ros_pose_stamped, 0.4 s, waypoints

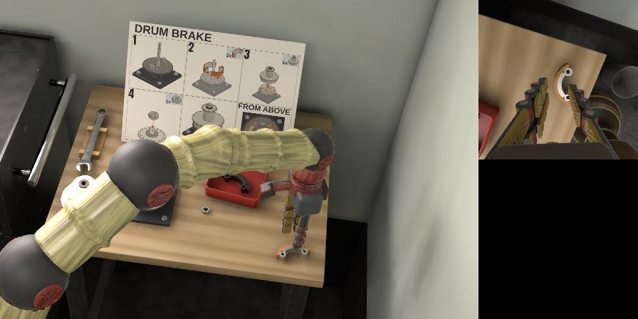R 660 -283 65, 0 0 -100, -74 -67 0, 32. Base. Camera -323 -588 1447, 60 28 -75, 49 -87 7
pose: {position: {x: 0.6600, y: -0.2829, z: 0.0649}, orientation: {x: 0.913, y: -0.407, z: 0.000, w: 0.000}}
gripper: {position: 0.0316}
base: {forward: 0.0000, left: 0.0000, turn_left: 0.000}

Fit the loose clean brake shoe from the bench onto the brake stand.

pose: {position: {x: 0.6580, y: -0.2802, z: 0.0215}, orientation: {x: 0.907, y: -0.421, z: 0.002, w: 0.000}}
gripper: {position: 0.0236}
